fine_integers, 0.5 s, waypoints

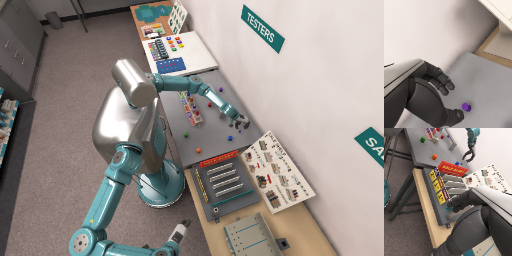R 280 -484 188, 0 0 -100, 50 86 0, 96, tips 15 -12 123, 24 105 124, 4 106 125. L 659 194 62, 6 0 -100, -99 -15 -6, 38, tips 15 -20 124, 24 -73 125, 7 -73 125. Base. Camera 355 -535 1114, -4 56 -83, 100 4 -2
28003,-48430,18765,-8218,-30321,35,9600,1509,-1200,12308,2399,10534,12437,421,10632,12533,65897,19446,6183,-23520,20201,-617,3817,1469,-2009,12442,2401,-7326,12517,658,-7327,12507,0,0,0

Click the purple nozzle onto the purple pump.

27993,-48402,18796,-8237,-30314,1,9600,1500,-1198,12309,2322,10564,12425,414,10632,12533,65958,19505,5272,-23837,19735,-616,3758,1477,-2212,12443,2400,-7227,12516,657,-7229,12505,11,-4,-3
